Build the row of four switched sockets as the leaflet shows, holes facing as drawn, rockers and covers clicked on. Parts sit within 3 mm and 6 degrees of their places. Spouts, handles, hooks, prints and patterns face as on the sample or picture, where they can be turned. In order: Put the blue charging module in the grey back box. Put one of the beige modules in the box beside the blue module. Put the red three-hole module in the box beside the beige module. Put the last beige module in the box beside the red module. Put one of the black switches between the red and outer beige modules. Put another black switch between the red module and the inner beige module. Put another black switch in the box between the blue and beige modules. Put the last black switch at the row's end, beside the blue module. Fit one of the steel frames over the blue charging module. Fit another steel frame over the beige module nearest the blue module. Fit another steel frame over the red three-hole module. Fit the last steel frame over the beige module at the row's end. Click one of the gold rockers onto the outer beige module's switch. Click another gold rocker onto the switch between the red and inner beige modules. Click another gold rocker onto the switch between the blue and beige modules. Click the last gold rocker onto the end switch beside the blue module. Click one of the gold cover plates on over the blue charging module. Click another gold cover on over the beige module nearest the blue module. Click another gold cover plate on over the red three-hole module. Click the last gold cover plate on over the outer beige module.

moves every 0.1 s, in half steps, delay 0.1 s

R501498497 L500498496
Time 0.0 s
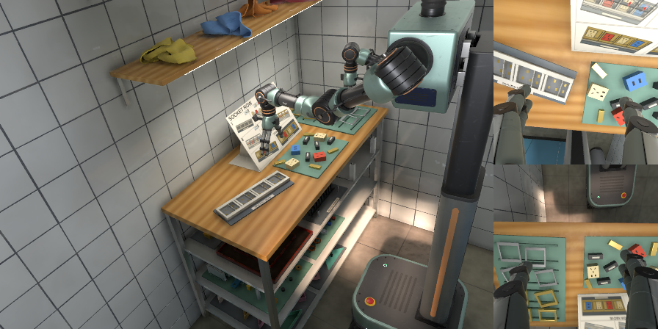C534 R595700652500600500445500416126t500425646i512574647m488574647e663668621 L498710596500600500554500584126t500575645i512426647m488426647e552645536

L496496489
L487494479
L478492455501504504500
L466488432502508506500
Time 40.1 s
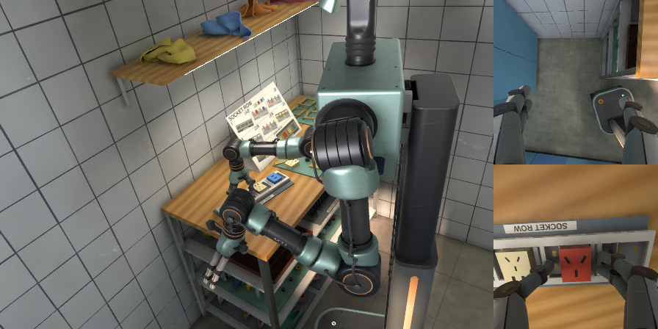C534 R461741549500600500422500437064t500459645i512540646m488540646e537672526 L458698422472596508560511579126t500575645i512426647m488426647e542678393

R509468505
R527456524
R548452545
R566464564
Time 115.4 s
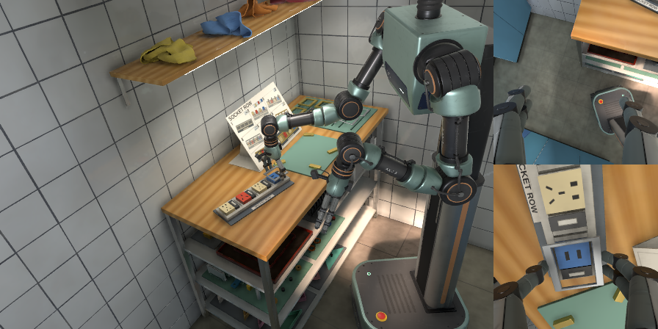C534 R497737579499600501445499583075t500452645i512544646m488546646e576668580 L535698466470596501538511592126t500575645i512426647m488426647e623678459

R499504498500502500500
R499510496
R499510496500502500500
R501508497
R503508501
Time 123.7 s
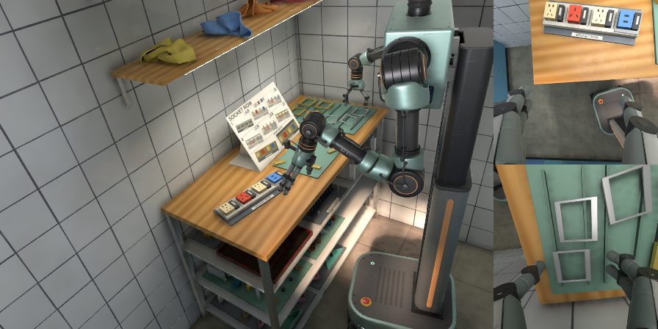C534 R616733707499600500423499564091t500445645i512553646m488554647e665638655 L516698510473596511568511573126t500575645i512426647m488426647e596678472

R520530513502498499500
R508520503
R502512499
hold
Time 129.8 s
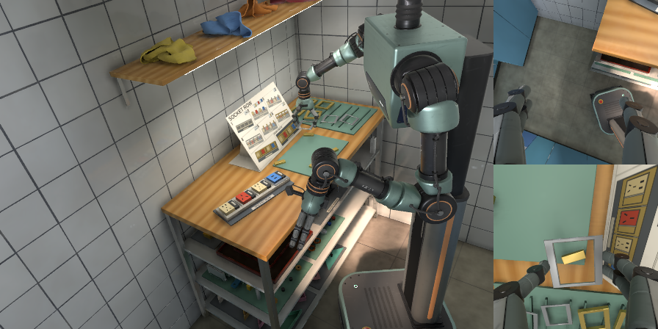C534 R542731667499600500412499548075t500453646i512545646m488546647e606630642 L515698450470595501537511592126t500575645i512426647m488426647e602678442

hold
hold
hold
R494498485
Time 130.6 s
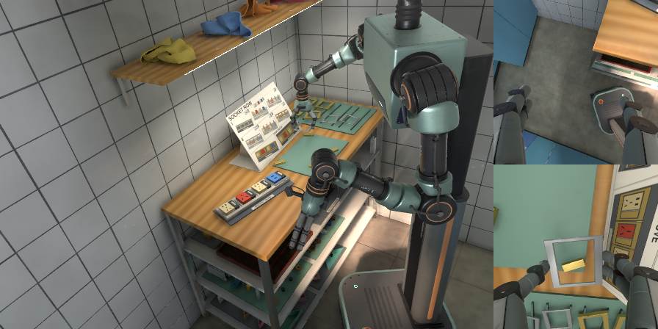C534 R538731661499600500413499549075t500453646i512545646m488546647e605633640 L514698449470596501537511592126t500575645i512426647m488426647e602678442

R448498409500510500500
R445498406500512500500
R444496404500514500500
R446496403500514500500
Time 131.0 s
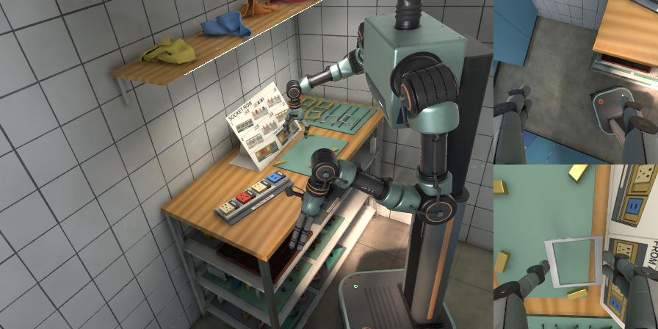C534 R527731642499600500416499555075t500453646i512545646m488546647e602648632 L515698449470596501537511592126t500575645i512426647m488426647e602678442

R447496405501512502500
R444498404501512502500
R447498405500512500500
R446498403500512500500
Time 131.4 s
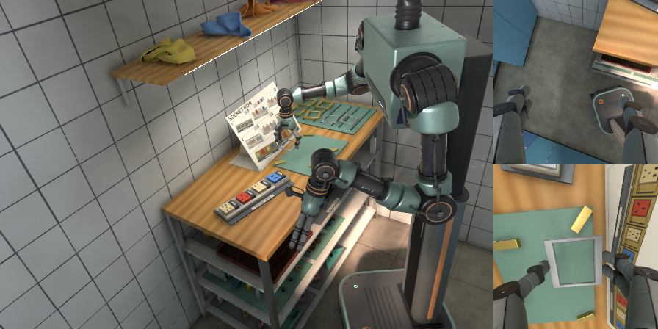C534 R515731622499600501422499563075t500453646i512545646m488546647e594663616 L514698449470596501537511592126t500575645i512426647m488426647e602678442

R444498404500512500500
R444498404500512500500
R444498404500512500500
R447498405500512500500
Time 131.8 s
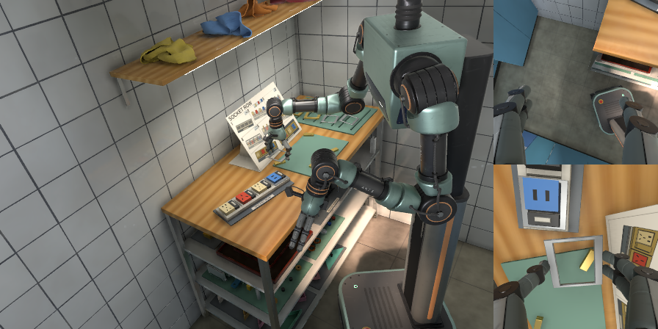C534 R502731602499600500428499569075t500453646i512545646m488546647e582673596 L514698449470596501537511592126t500575645i512426647m488426647e602678442

R448498407500512500500
R447500405500512500500
R446502408500512500500
R452508418501510502500
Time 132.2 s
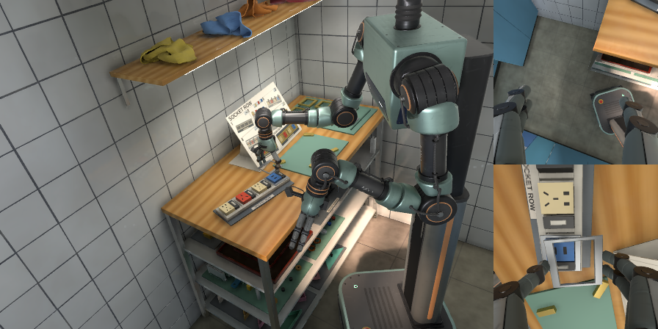C534 R490731581500600501435499576075t500453646i512545646m488546647e570674577 L515698449470596501537511592126t500575645i512426647m488426647e602678442

R458516428501506502500
R474522450
R488520475
R496516491
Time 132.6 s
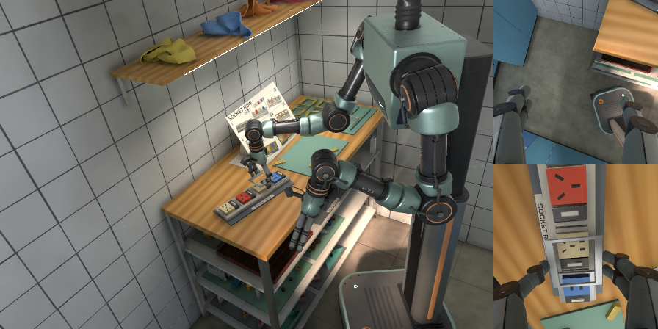C534 R481734566500600501438499579075t500453646i512545646m488546647e561671565 L514698449470596501537511592126t500575645i512426647m488426647e603678442

R499510498
R502504499
hold
hold
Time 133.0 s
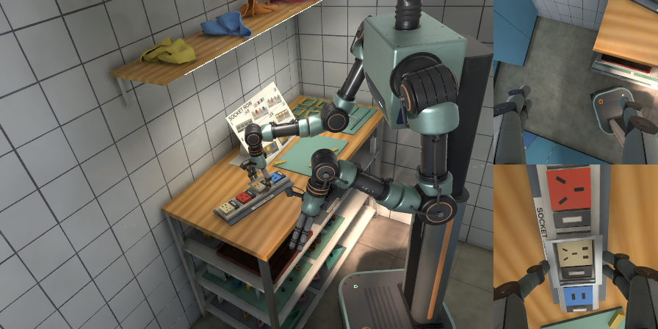C534 R480737565499600501438499579075t500453646i512545646m488546647e560670564 L515698449470596501537511592126t500575645i512426647m488426647e603678442

hold
R503498501
R501500504
hold
hold
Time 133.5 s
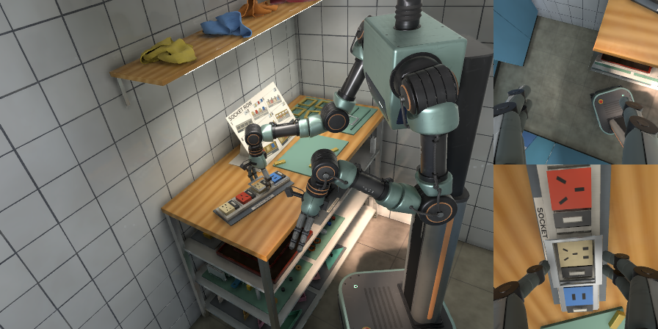C534 R481737565499600501438499579075t500453646i512545646m488546647e560671564 L514698449470596501537511592126t500575645i512426647m488426647e603678442

hold
R502502499500502500500
R502506499499504498500
R500508500
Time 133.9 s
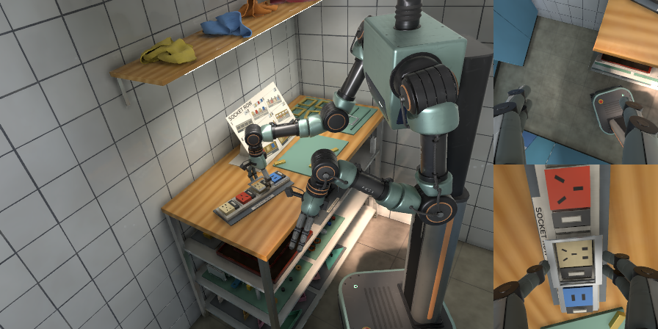C534 R480738565499600501439499579075t500453646i512545646m488546647e560670564 L514698449470596501537511592126t500575645i512426647m488426647e603678442

R500508500
R503508501
R505510502
R505512502
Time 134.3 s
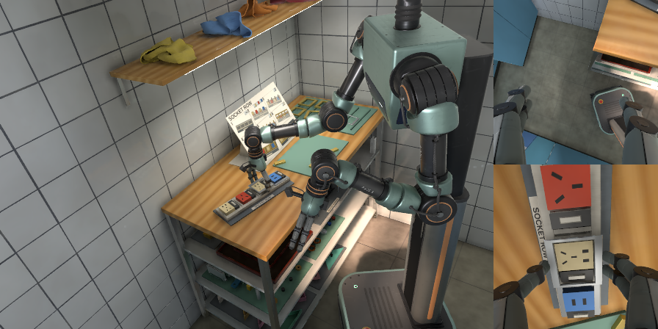C534 R480740565500600501440500580075t500453646i512545646m488546647e559670565 L514698449470596501537511592126t500575645i512426647m488426647e603678442

R503512501
R500508500
hold
hold
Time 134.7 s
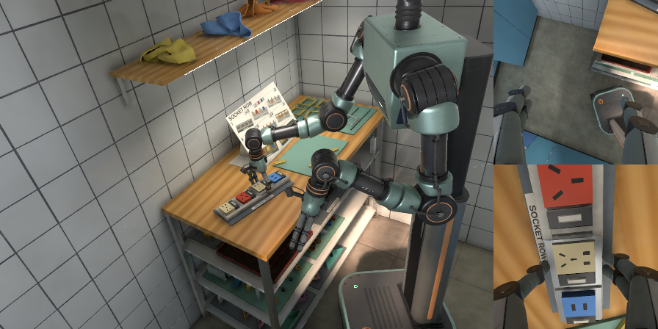C534 R481743565500600501440500580075t500453646i512545646m488546646e559670565 L515698449470595501537511592126t500575645i512426647m488426647e603678442

Rt500511499i500493500m500492500
Rt500504500i500497500m500497500
Rt500499500i500501500m500501500
Rt500498500i500502500m500502500
Rt500497500i500503500m500503500
Rt500496500i500504500m500504500
Rt500495500i500506500m500505500
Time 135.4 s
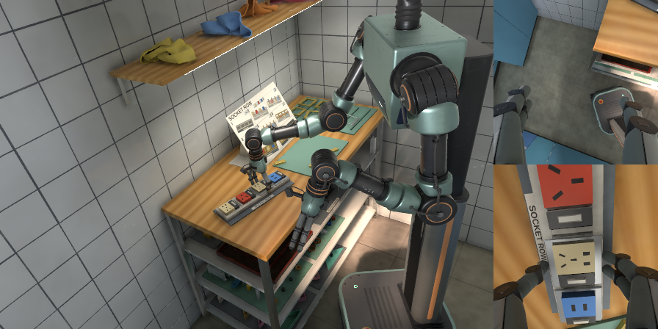C534 R480743565500600501440500580080t500451646i512547646m488548646e559670565 L514698449470596501537511592126t500575645i512426647m488426647e602678442

hold
Rt500498500i500503500m500502500
hold
R502496499
R502486499
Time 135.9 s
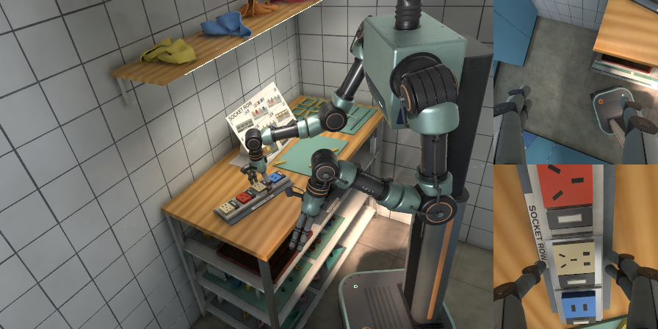C534 R480743565500600501440500580089t500446646i512553646m488552647e559670565 L514698449470596501537511592126t500575645i512426647m488426647e603678442

R503474501
R503458501
R503448501
R502452499
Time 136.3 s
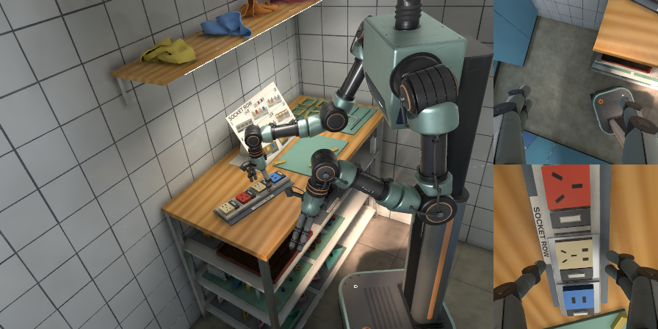C534 R480738565500600501440499580089t500446646i512553647m488552647e560670565 L514698449470596501537511592126t500575645i512426647m488426647e603678442

R502466499
R502482499
hold
hold
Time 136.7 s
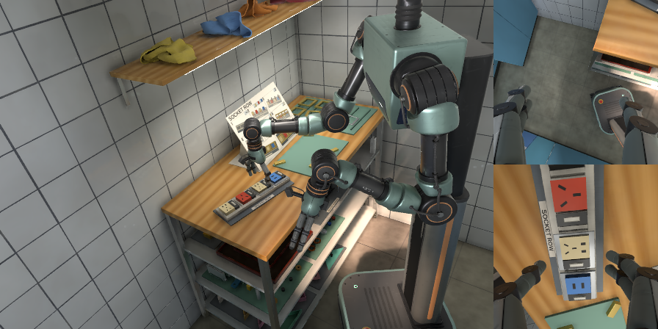C534 R480731565500600501440499580089t500446646i512553647m488552647e560670564 L515698449470596501537511592126t500575645i512426647m488426647e603678442

hold
B500499496
B500498485
B499495470
R503500503 B498492454
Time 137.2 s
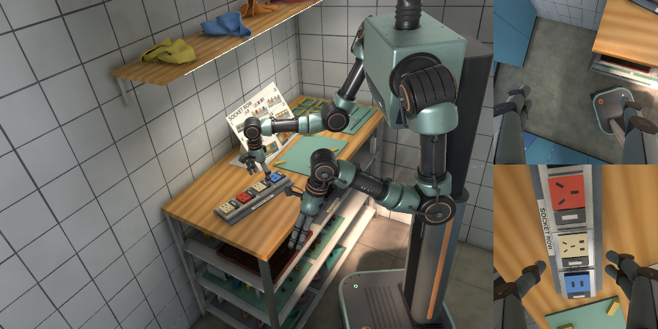C534 R481730567500600501441499581089t500446646i512553647m488552647e561670566 L514698451470596502539511591126t500575645i512426647m488426647e601678442

B498490443
B498489433
B497488429
B497488429
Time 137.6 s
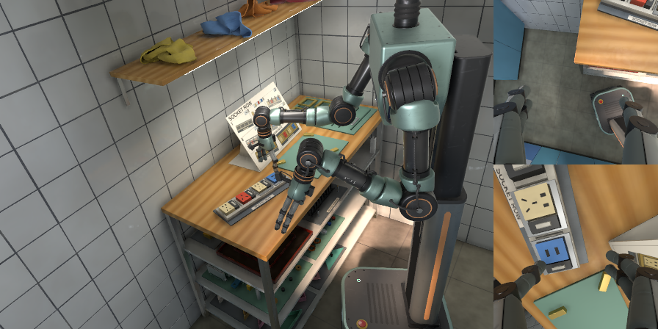C534 R494731592500600501455499589089t500446646i512553647m488552647e572670577 L507698471471596506553511584126t500575645i512426647m488426647e592678449

B497489434
B498490442
B499492454
B499495470
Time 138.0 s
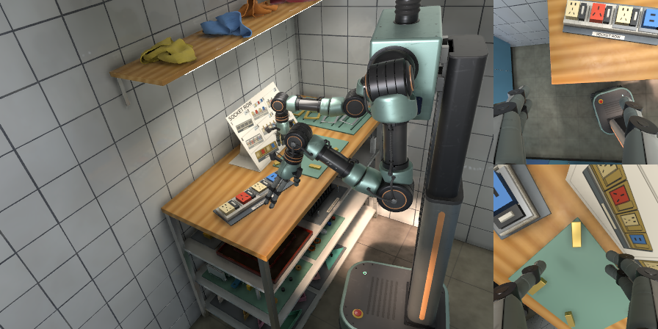C534 R514731618500600500473500596089t500446646i512553647m488552647e588671588 L503698498473596511569511572126t500575645i512426647m488426647e582678459

B499498485
hold
hold
hold
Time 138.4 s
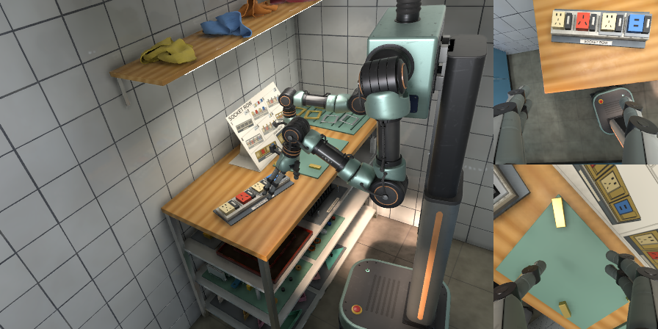C534 R521731625500600500479500598089t500446646i512553647m488552647e593670591 L503698505473596513572511568126t500575645i512426647m488426647e580678462

hold
hold
R513498512
R529498523500502500500
